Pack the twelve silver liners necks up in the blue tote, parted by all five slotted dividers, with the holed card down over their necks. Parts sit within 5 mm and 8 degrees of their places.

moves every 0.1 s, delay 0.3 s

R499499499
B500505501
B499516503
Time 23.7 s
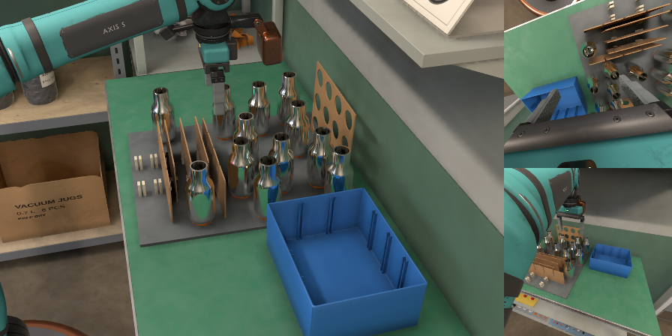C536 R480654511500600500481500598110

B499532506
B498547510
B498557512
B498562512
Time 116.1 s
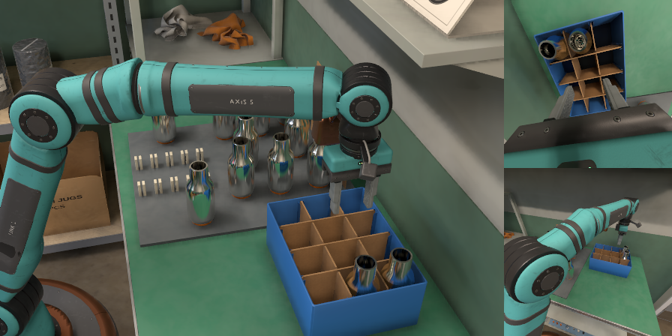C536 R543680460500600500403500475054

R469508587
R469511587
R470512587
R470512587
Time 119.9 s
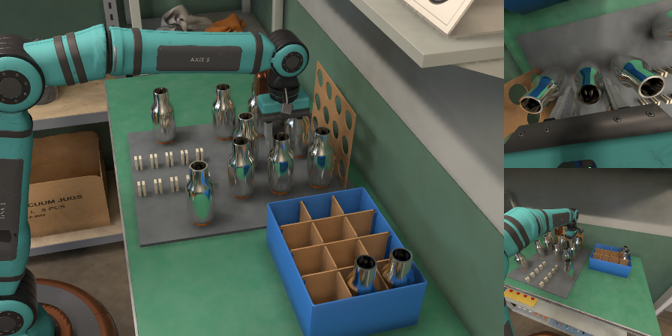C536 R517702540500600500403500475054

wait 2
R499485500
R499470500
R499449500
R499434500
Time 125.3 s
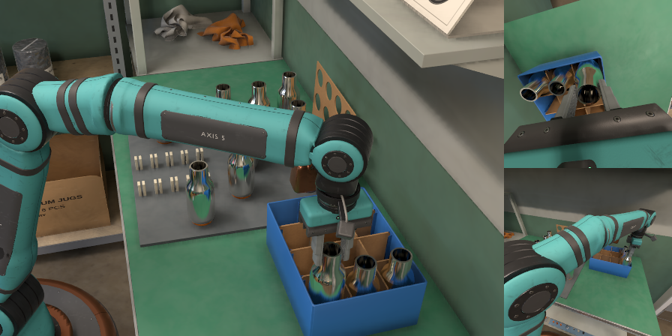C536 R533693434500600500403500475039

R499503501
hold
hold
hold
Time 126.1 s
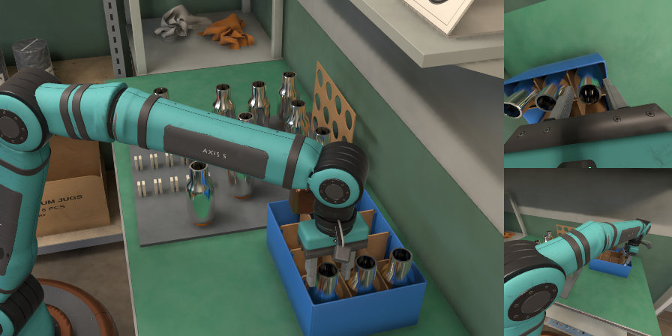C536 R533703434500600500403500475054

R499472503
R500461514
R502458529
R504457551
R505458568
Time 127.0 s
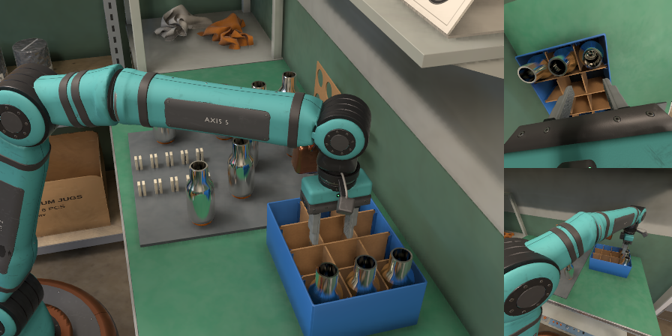C536 R535687448500600500403500475054

R498499598
R499504599
R501506599
R503507599
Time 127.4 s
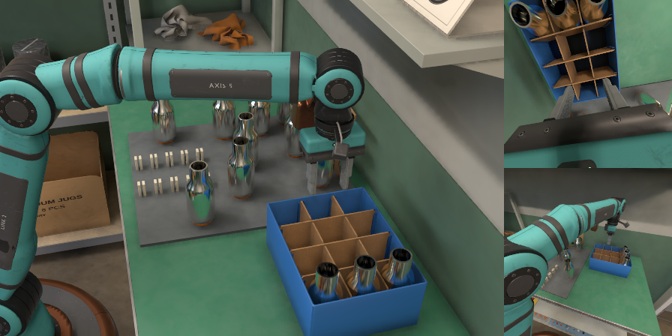C536 R535682472500600499403500475054

R506507599
R508507598
R511508597
R512508592
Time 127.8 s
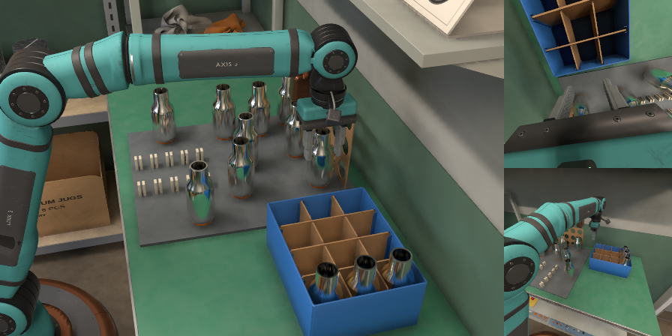C536 R536683505500600499403500475054

R511509578
R508507561
R505505538
R502502520
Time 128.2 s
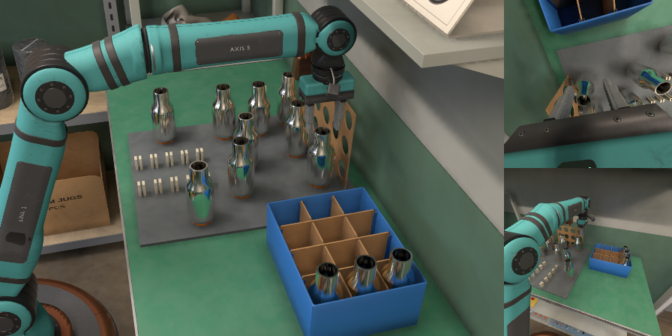C536 R539686534500600499403500475054

hold
hold
hold
hold
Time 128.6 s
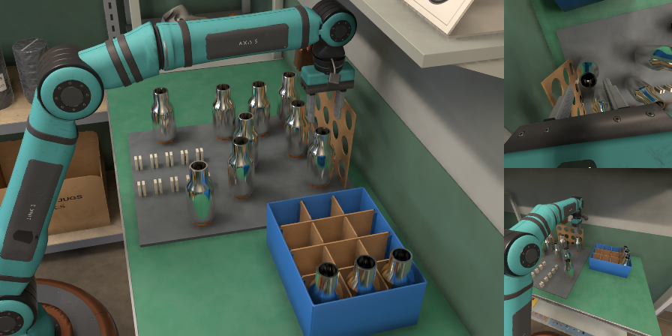C536 R541688546500600499403500475054

hold
hold
R499499499
R499499498
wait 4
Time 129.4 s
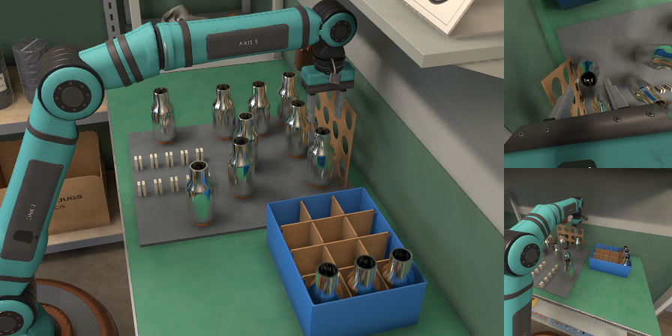C536 R541688546500600500403500475054

R499509499
R499519498
R499530498
R498534499
R499531499
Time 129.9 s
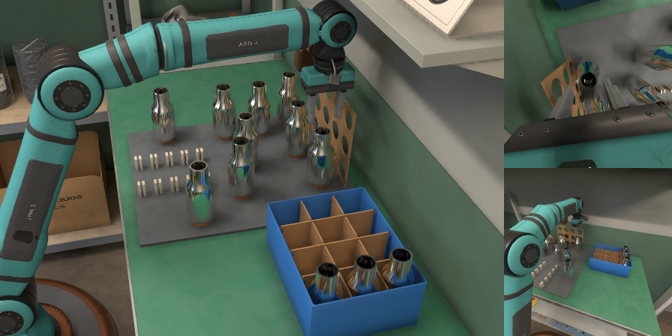C536 R541689546500600500403500475054

R498526500
R499516499
hold
hold
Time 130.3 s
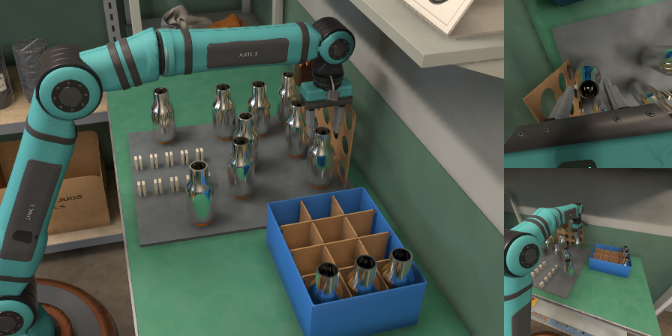C536 R541699546500600500403500475054

hold
R499499500500500500476
hold
hold
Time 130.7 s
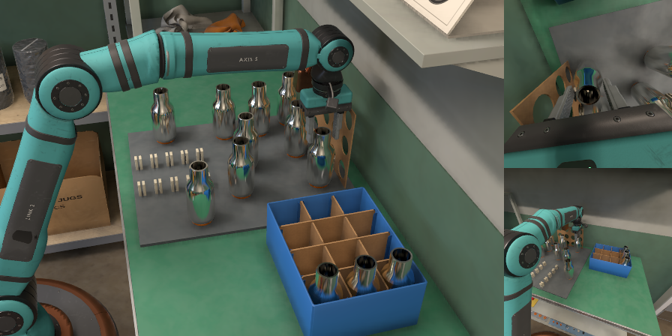C536 R541702546500600500403500475054

hold
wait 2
R499485500500500500490
R499468500
R499446500
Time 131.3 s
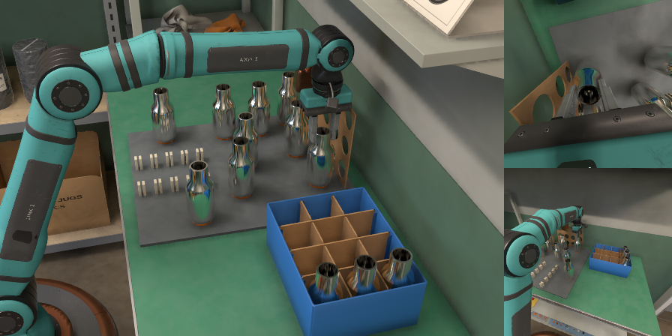C536 R541702546500600500403500475038

R499430499
R499421499
R499418498
R498422491
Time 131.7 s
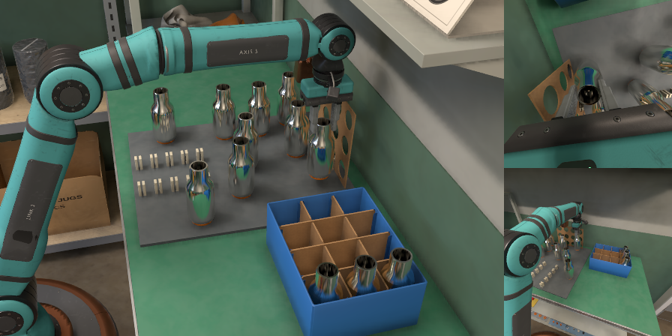C536 R541693546500600500403500475038

R497431480
R495449456
R495466433
R497480415
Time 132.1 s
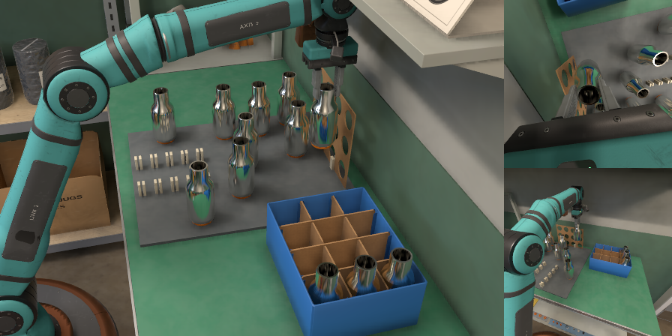C536 R541670545500600500403500474038

R500487407
R509493406
R518498408
R532503414
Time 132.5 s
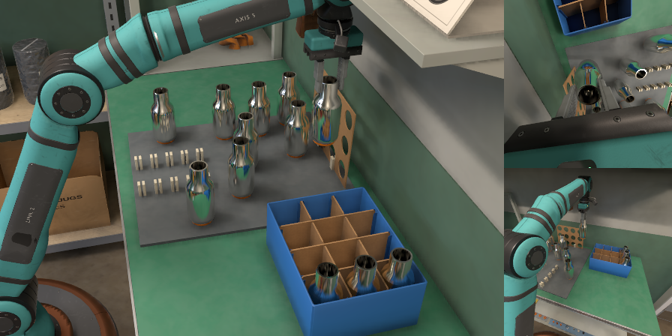C536 R540659526500600500403500474038

R542507421
R546512426
R545519428
R537525426
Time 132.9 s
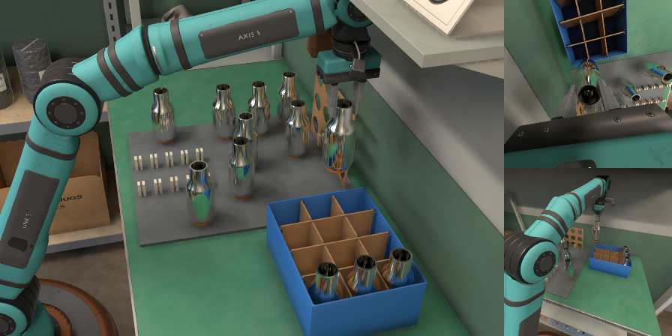C536 R544658503500600500403500474038

R528529426
R518527434
R510522448
R504514467
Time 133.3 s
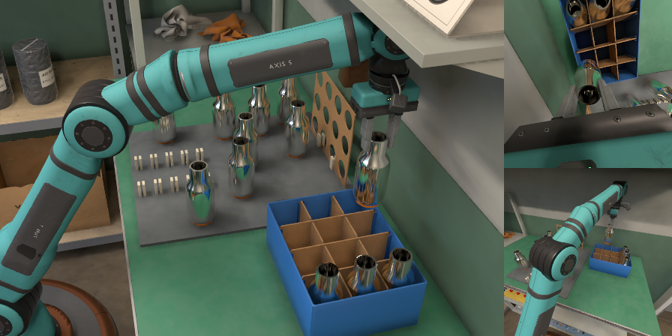C536 R559664477499600500403500475038

hold
hold
hold
hold
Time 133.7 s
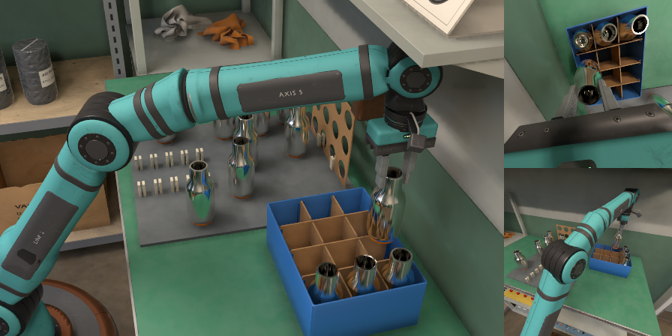C536 R563671462500600500403500475038

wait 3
R499498502
hold
hold
R499510501
R499524499
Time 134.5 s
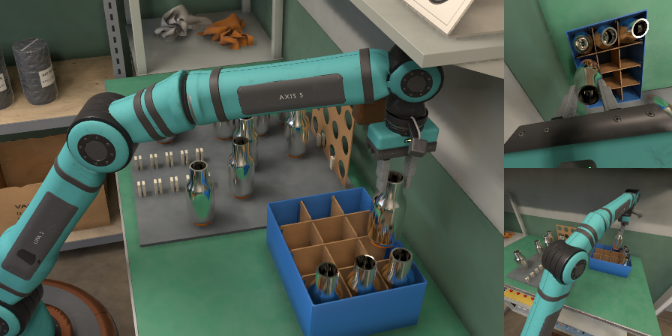C536 R563672461500600500403500475038

R499545499
R499561499
R499567500
R498564501
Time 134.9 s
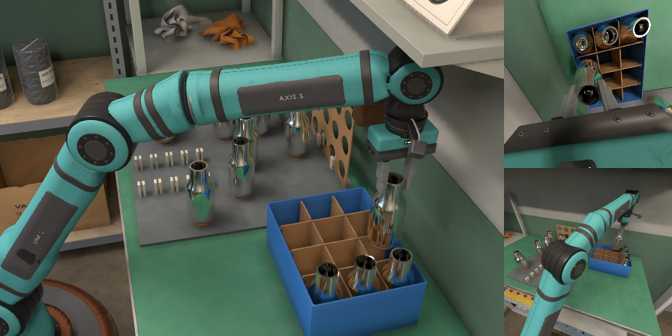C536 R563674461500600500403500475038

R498551501
R498537501
R498521501
R498510500500500499516
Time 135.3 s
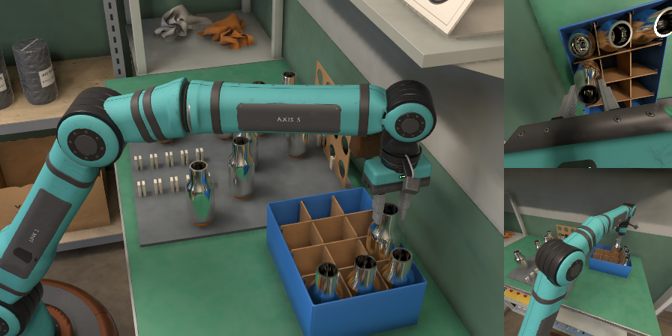C536 R563693460500600500403500475038

hold
hold
R499499501
hold
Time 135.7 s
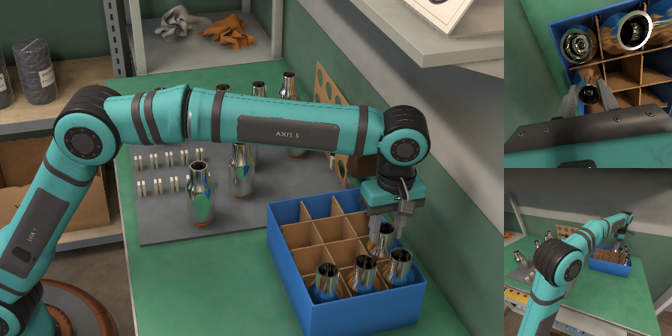C536 R563703461500600500403500475046

hold
R499486501
R499473501
R496460502
R491455505
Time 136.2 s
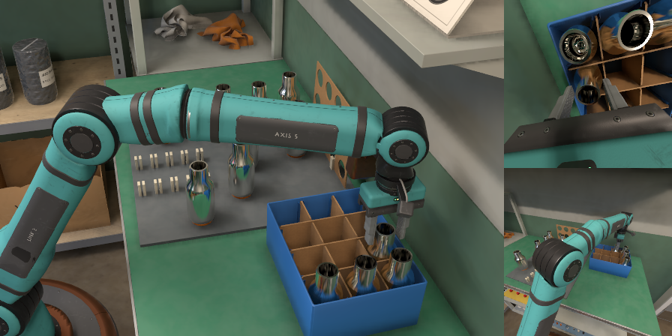C536 R563703460500600500403500475054

R480455511
R468457518
R452462526
R439467533
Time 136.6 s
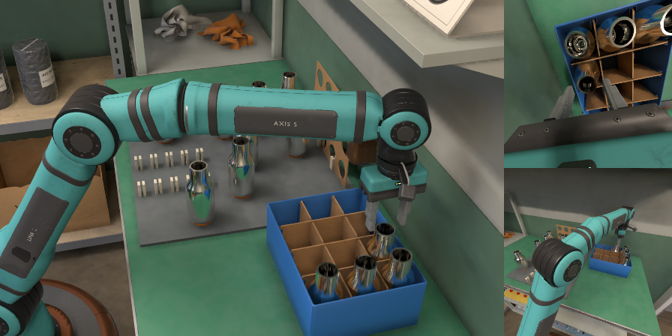C536 R562693461500600500403500475054

R429475538
R424483542
R421492543
R420498544
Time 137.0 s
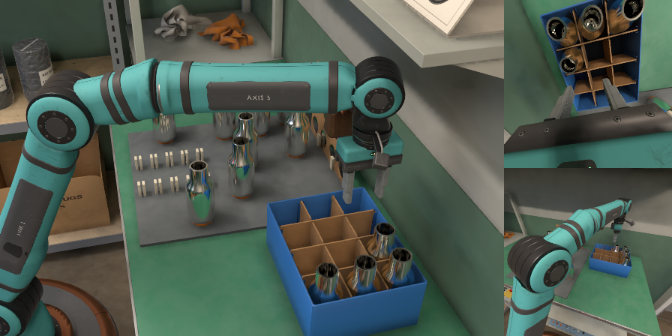C536 R549682468501600500403500475054

R419504544
R420507544
R420510544
R420512544
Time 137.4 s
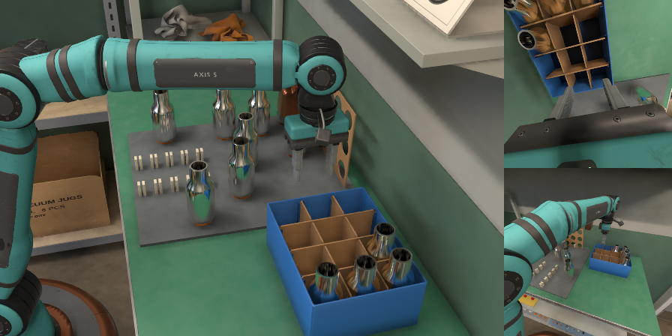C536 R526680481501600499403501475054

R420512543501500501500
R420511543
R422510542
R426510540
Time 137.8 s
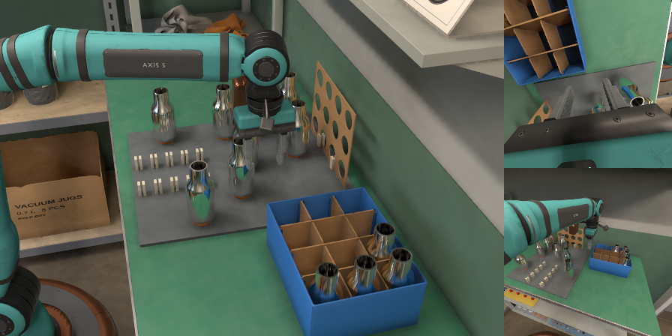C536 R502683495501600499403501475054

R437508533
R452506525
R470503516
hold
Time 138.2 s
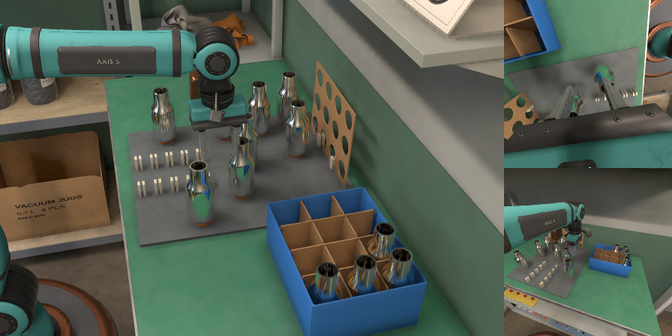C536 R480686507501600499403500475054

hold
R497499501
hold
hold
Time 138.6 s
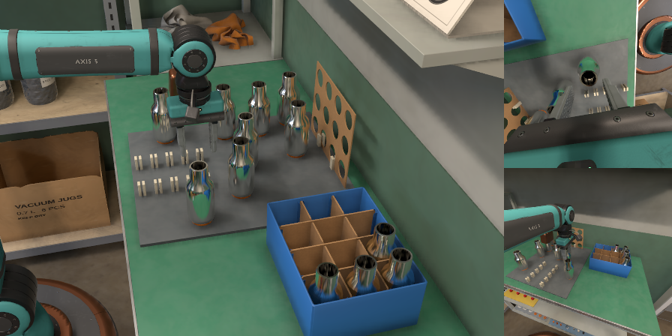C536 R470688512500600500403500475054

hold
hold
R500499499
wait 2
R500510499
R500520498
R500531498
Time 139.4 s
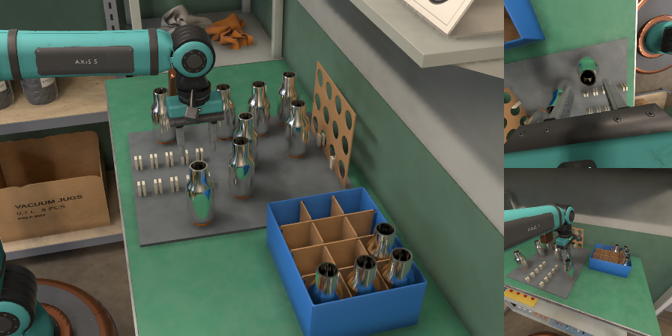C536 R470688512500600500403500475054

R500535498
R499532499
R499526499
hold
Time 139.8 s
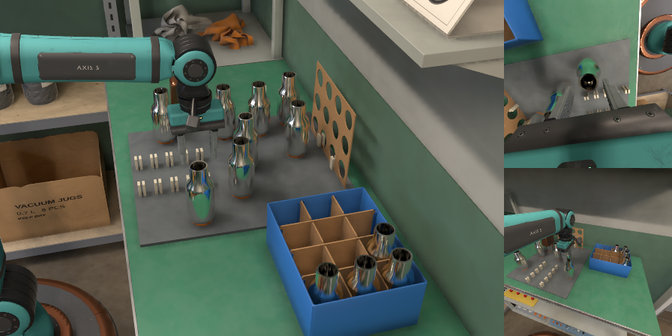C536 R470694512500600500403500475054

R499508500
R499502500
hold
hold
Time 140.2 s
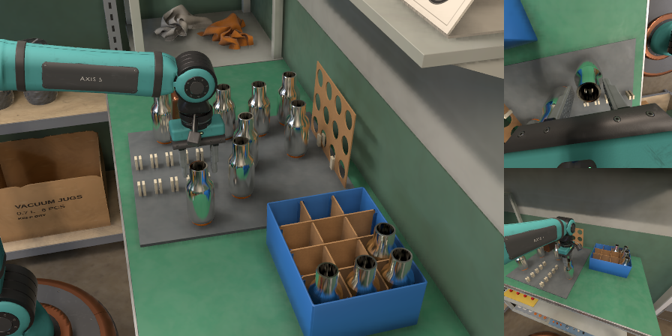C536 R470702512500600500403500475054

R499499500500500500476
hold
hold
hold
hold
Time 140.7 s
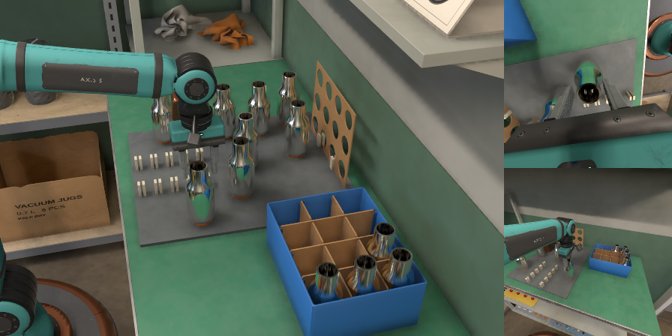C536 R470702512500600500403500475050

hold
R499484499
R499468499
R499445500
R499430500
R499420500
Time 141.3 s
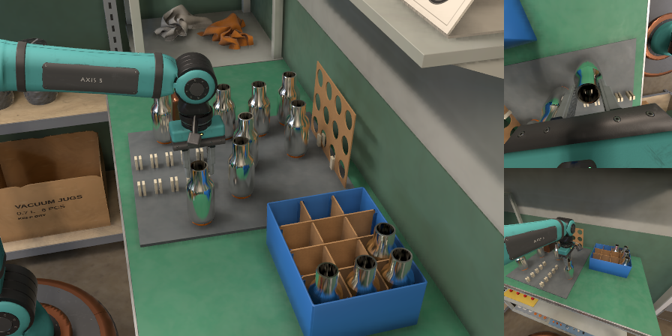C536 R470702512500600500403500475039

R500417499
R507422495
R518430488
R539448477
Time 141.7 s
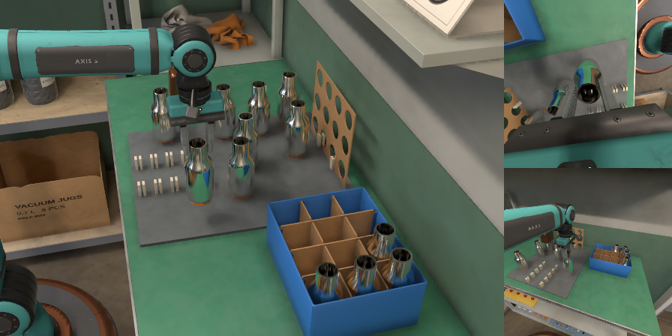C536 R470684512500600500403500475039

R560466466
R575485459
R583498455
R584509455
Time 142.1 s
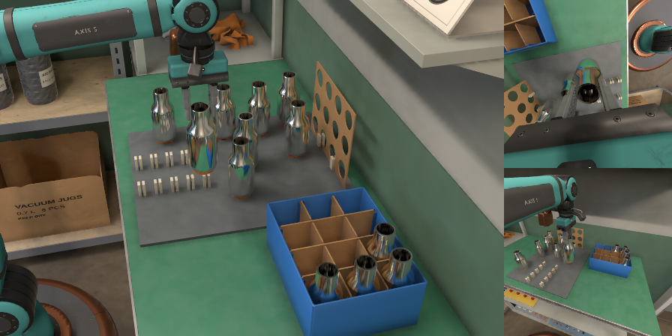C536 R474662509500600500403500475039

R583514455
R580513453
R577509449
R574508443
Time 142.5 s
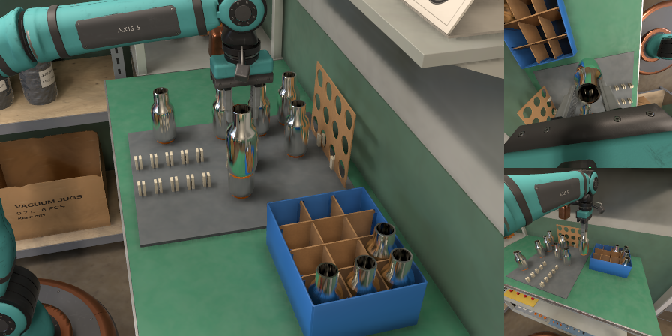C536 R497659497499600501403500475039

R571511437
R567517434
R561523435
R549523444
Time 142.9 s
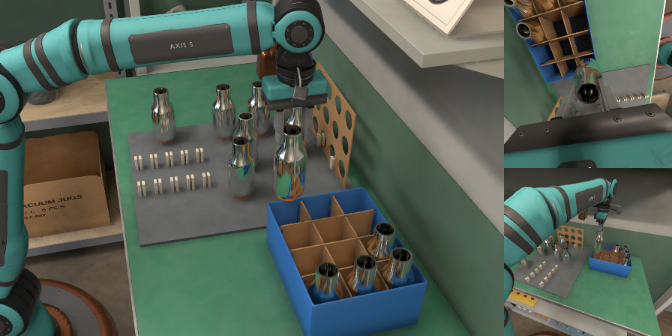C536 R521662483499600501403500475039

R536521456
R522514472
hold
hold
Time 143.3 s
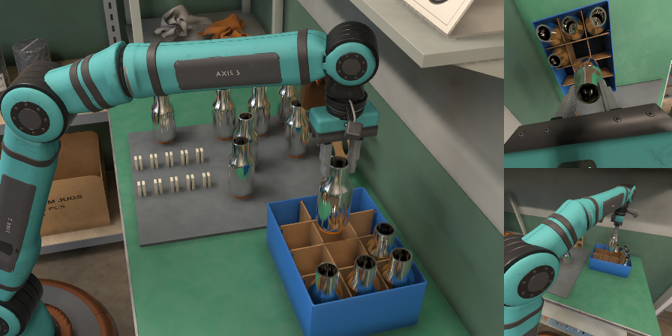C536 R540668464499600501403500475039

hold
hold
hold
hold
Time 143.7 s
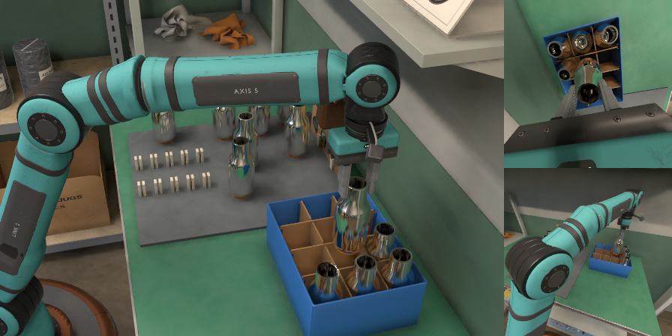C536 R546672457500600500403500475039

hold
R498497502
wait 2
R499510501
R499525500
R499546500
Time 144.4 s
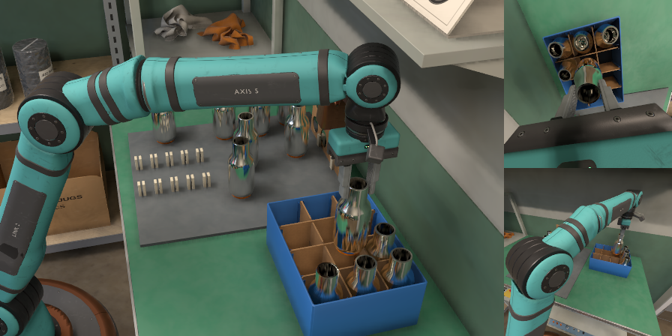C536 R546672457500600500403500475039

R498562501
R498567501
R498565501
R498551501
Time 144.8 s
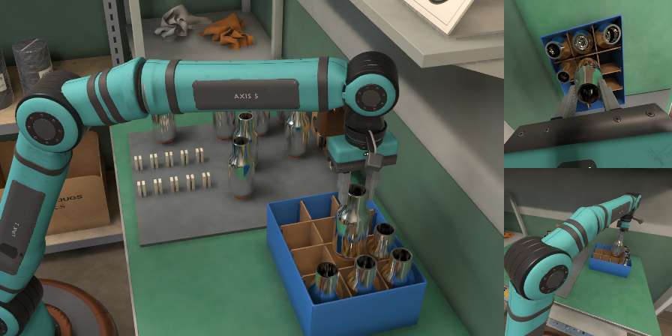C536 R546678457500600500403500475039

R498537501
R498520501
R499510501500500499515
hold
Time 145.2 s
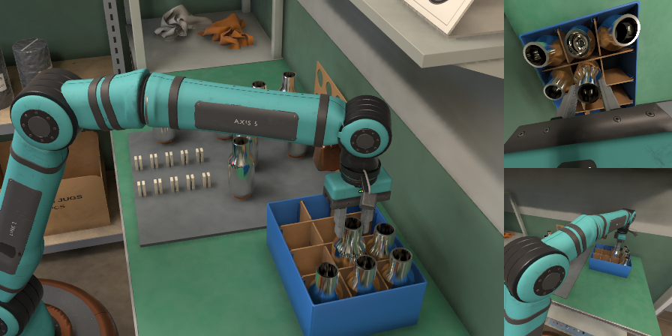C536 R546698457500600500403500475039

hold
hold
hold
hold
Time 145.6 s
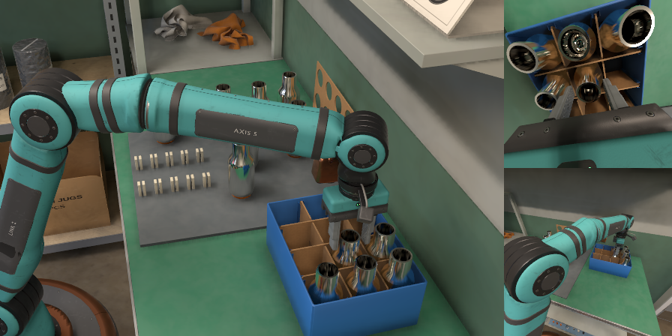C536 R546703457500600500403500475054

R499485500
R498472501
R496460504
R492455509
R486455520
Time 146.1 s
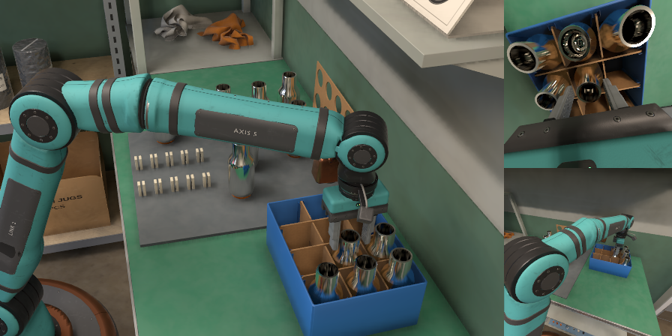C536 R546702457500600500403500475054

R478456532
R467461547
R459468560
R453478569
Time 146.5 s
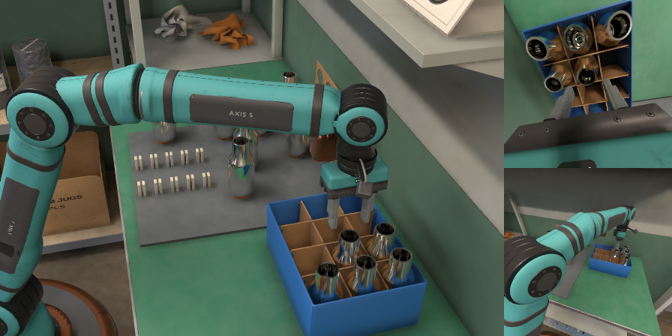C536 R544690460501600500403501475054

R450487574
R449496576
R448503577
R447508577
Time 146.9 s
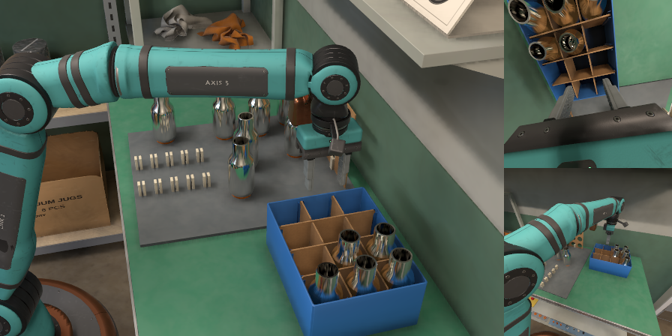C536 R532680477501600500403501475054

R447511576
R447512576
R448512576
R449512575
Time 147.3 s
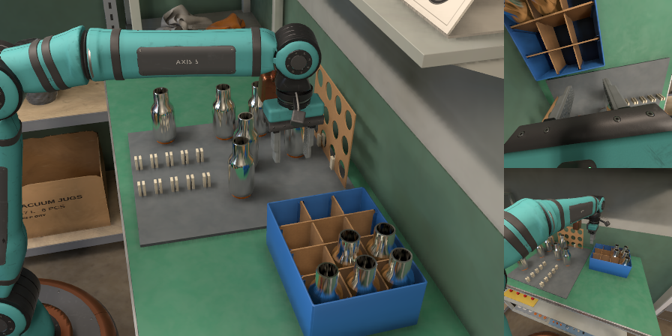C536 R517681500501600499403500475054

R452511571
R459510560
R468507546
R480504529
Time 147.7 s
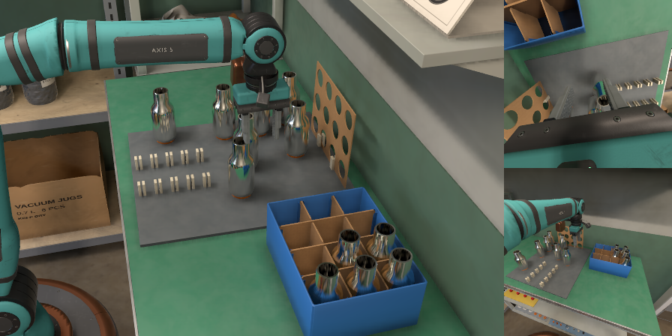C536 R502685522501600499403501475054

R489502515
hold
hold
hold
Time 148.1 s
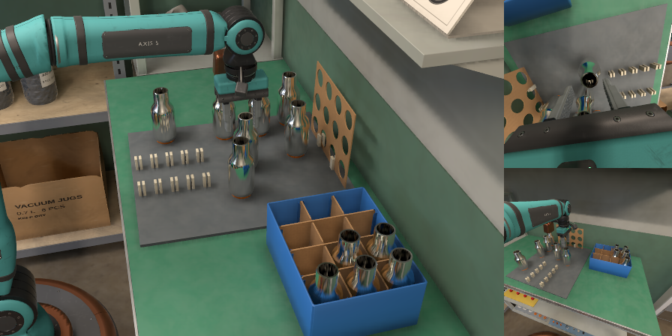C536 R493688536501600499403500475054

hold
hold
hold
R499499499
R500499498
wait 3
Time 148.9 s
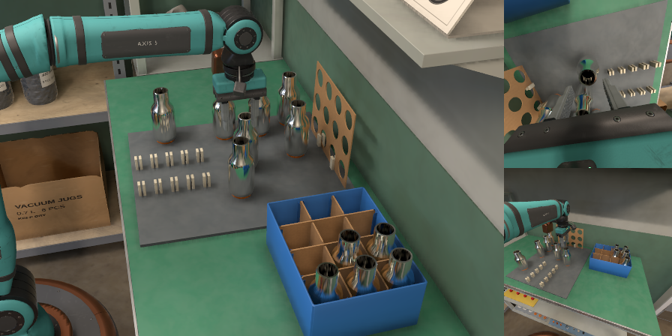C536 R492688537500600500403500475054

hold
R499509499
R500520498
R500531498
R500535498
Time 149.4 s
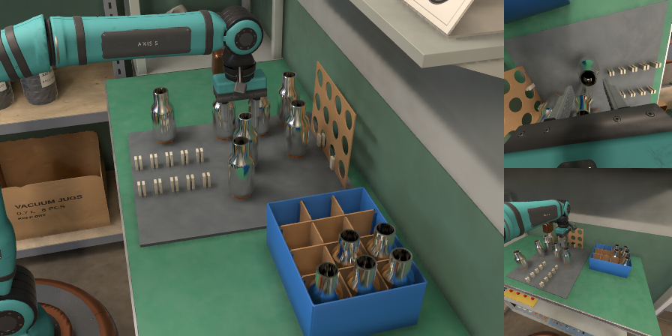C536 R493688537500600500403500475054

R499532499
R499526499
R499516499
hold
